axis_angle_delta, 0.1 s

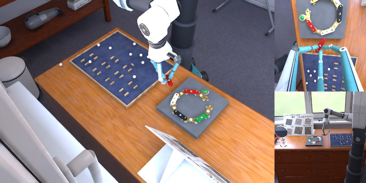R 429 -366 92, 1 23 -97, -17 -96 -23, 11, tips 0 -13 199, 8 7 197, -9 7 198. Base. Camera 998 -736 837, -58 24 -78, 42 91 -3

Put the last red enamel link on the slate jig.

position: 5.3 4.5 0.0; rotation: 0.92 -0.14 -0.38 4.0; gripper: 0.0; thumb: 0.0 0.5 -0.1; index: -0.2 -0.3 -0.1; middle: 0.3 -0.4 -0.1
base: 0.0 0.0 0.0
